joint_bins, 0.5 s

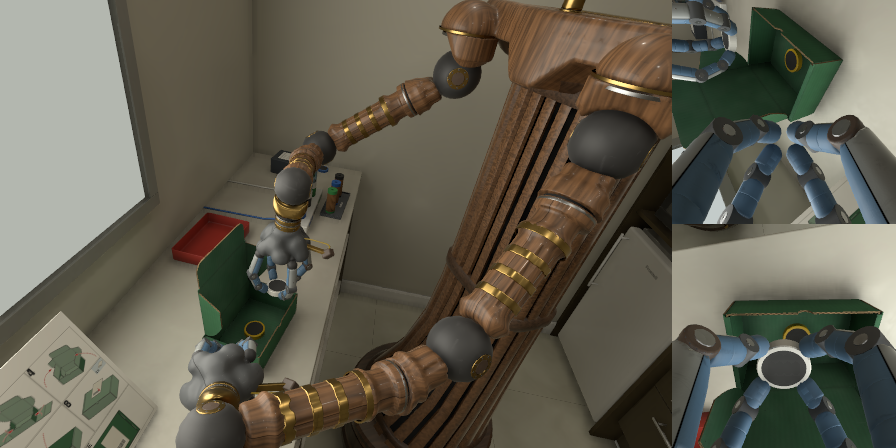R joints 31 52 -84 106 49 -102 60, 614 -16 170, 9 1 -100, 99 15 9, 49, tips 0 -34 178, 34 0 177, -1 35 178, -35 0 178. L joints 26 41 -22 61 70 -108 -48, 756 195 195, -12 -81 -57, -61 52 -60, 16, tips 0 18 179, 17 0 179, 0 -17 178, -17 0 179. Torso joints 530. Base. Camera 776 678 846, -33 -76 -56, -94 32 12

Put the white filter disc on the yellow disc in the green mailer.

106 134 133 76 131 143 109 45 128 128 128 128 128 128 129 127 127 128 128 128 128 128 128 129 128 127 129 20 128 128 128 128 128 128 128 128 128 128 128 128 127 128 128 128
